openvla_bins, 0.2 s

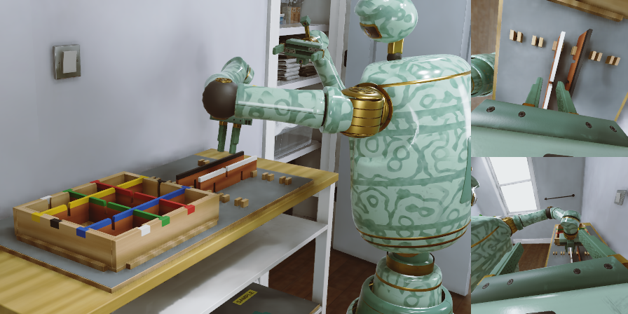R 176 -307 1804, -41 30 -86, -91 -23 35, 110. L -24 -24 1678, -14 99 9, -83 -16 53, 28. Base. Camera 556, 3 -96 -27

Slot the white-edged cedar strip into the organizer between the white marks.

128 128 128 128 128 128 255 130 129 133 128 128 128 65 128 128 128
